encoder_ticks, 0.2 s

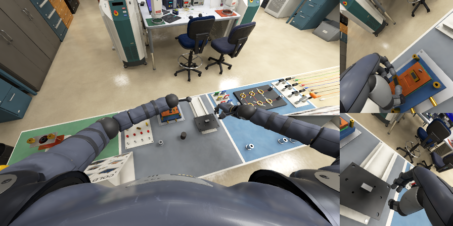R joints 37 67 -71 104 34 -36 47, 489 -318 98, 0 0 -100, 98 21 0, 23, tips 15 28 124, 24 66 126, 6 66 125, -10 40 66, -21 39 59. L joints 44 9 -71 77 12 -81 75, 553 0 81, -8 3 -100, -98 -19 7, 15, tips 17 -26 107, 17 -66 108, 7 -45 63, -10 -42 56, -22 -42 51. Torso joints 889. Base. Head 0 59. Camera 118 -1 735, 52 0 -85, -1 -100 0
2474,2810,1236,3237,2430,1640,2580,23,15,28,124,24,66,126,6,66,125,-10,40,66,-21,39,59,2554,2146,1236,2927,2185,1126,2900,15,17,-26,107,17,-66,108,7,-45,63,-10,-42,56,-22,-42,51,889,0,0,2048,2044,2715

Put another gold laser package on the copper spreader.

2474,2810,1236,3237,2430,1640,2580,23,14,28,124,24,65,125,6,66,125,-10,40,66,-21,39,59,2550,2103,1235,2863,2163,1129,2928,0,17,-34,104,19,-57,104,7,-45,63,-11,-43,56,-21,-42,51,889,0,0,2048,2044,2715
